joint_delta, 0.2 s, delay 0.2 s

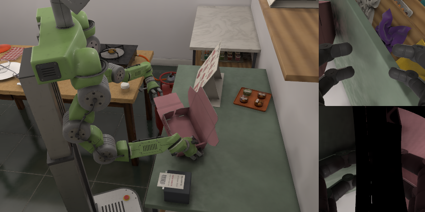R joints 3 -32 48 71 45 -59 -85, 531 -122 20, 62 35 -70, -9 92 39, 5, tips 19 -10 128, 18 11 127, -18 10 129, -18 -10 130. L joints 39 1 56 18 96 -135 -73, 447 276 50, 9 -82 -57, -5 57 -82, 48, tips 18 32 131, 18 -32 131, -18 -32 130, -18 32 130. Torso joints 775. Base. Camera 81 -1069 1098, 21 77 -61, 96 -29 -4

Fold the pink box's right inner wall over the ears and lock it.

R469487491513430554504495t499510492i500484489m500479485r500521484 L446422542548489554511501t500500500i500500499m500499500r500501500 B500500500
